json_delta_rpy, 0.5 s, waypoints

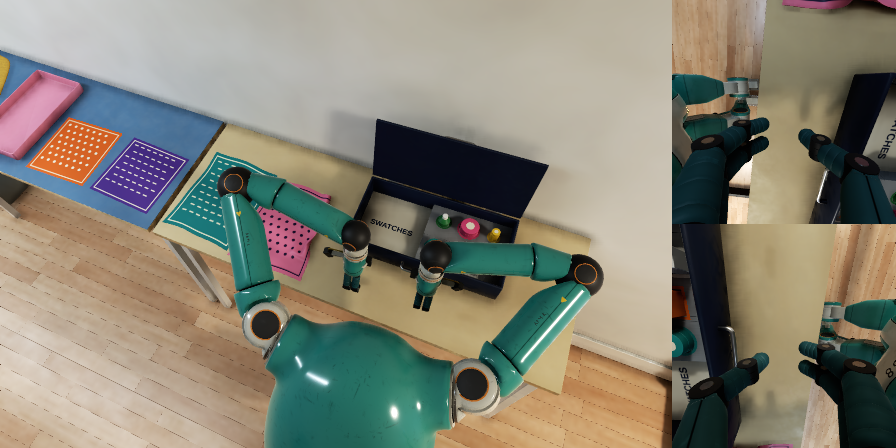R 324 -92 127, 1 0 -100, -100 -2 -1, 32, tips 0 -25 146, 12 24 147, -12 23 147. L 323 96 127, 0 0 -100, 100 1 0, 32, tips 0 25 145, 12 -24 147, -12 -24 147. Base. Camera -178 -65 1329, 46 19 -87, 31 -95 -4

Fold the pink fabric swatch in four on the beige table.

{"right": {"position": {"x": 0.1, "y": 0.2, "z": 0.0}, "thumb": {"thumb_x": 0.0, "thumb_y": -0.1, "thumb_z": 0.0}, "index": {"index_x": 0.0, "index_y": 0.1, "index_z": -0.1}, "middle": {"middle_x": 0.0, "middle_y": 0.1, "middle_z": -0.1}}, "left": {"position": {"x": 0.1, "y": 0.1, "z": -0.1}, "thumb": {"thumb_x": 0.0, "thumb_y": -0.4, "thumb_z": -0.3}, "index": {"index_x": 0.0, "index_y": 0.6, "index_z": 0.0}, "middle": {"middle_x": 0.0, "middle_y": 0.5, "middle_z": 0.0}}, "base": {"forward": 2.5, "left": 85.7, "turn_left": -1.0}}
